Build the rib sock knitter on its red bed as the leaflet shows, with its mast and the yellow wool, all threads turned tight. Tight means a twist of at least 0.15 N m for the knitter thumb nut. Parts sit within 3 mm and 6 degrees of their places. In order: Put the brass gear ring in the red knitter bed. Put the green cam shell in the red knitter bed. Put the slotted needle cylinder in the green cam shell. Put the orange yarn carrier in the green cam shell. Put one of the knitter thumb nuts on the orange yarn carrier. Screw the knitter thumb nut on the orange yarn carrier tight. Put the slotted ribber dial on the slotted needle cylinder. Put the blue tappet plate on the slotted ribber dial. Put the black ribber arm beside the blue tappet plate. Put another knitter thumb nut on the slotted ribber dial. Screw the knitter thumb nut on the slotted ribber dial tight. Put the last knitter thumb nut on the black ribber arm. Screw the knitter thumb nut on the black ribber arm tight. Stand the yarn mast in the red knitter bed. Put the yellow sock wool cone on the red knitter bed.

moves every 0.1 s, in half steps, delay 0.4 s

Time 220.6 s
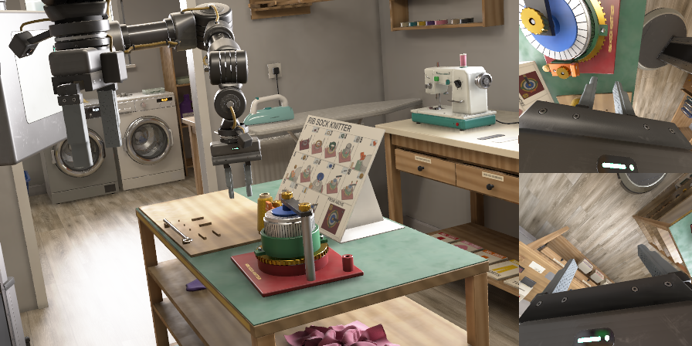C513 R448535455500600500507500600110e388449445 L477598630500600500401500487030e470500681

L416544601550486514500e522534452
L415542603554486516500e529528431
L416538606555486517500e526542429
L415538607556486519500e520558428
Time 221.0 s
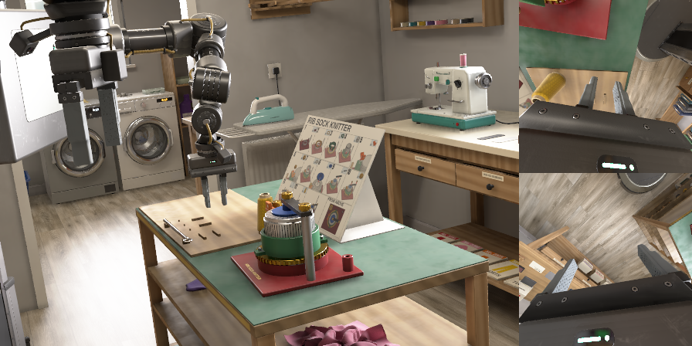C513 R448535456500600500507500600110e389448445 L460608650497599511403499476030e464506694

L421534597550488518500e513560436
L437526579540490515500e504558451
L456522553529492510500
L477522526517496506500
